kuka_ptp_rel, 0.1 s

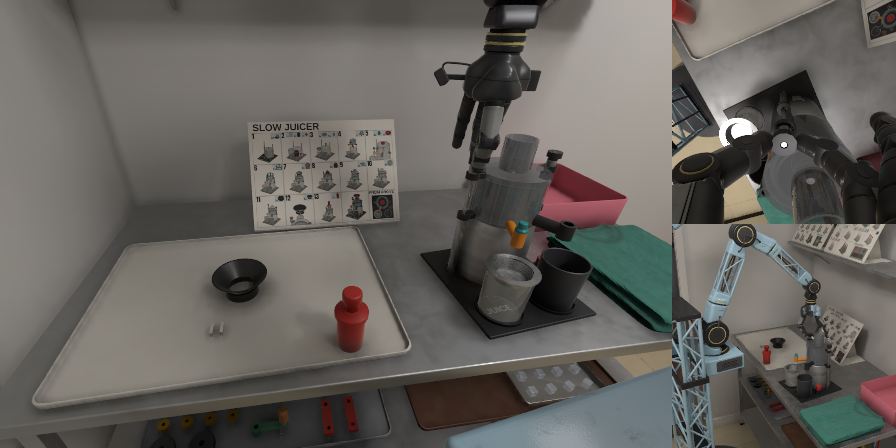R joints 2 16 -10 117 4 47 16, 599 -98 290, 0 0 -100, 87 -50 0, 21, tips 0 -23 175, 30 98 175, 0 21 178, -30 94 176. Torso joints 581. Camera 83 333 500, 83 -24 -51, -28 -96 1

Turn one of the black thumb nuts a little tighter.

PTP_REL {A1 -0.02, A2 -0.01, A3 -0.03, A4 0.01, A5 -0.07, A6 0.04, A7 0.33}
GRIP(8.2)
SET_thumb({thumb_x 0.0, thumb_y -4.2, thumb_z 2.0})
SET_middle({middle_x 0.0, middle_y 7.6, middle_z 3.1})
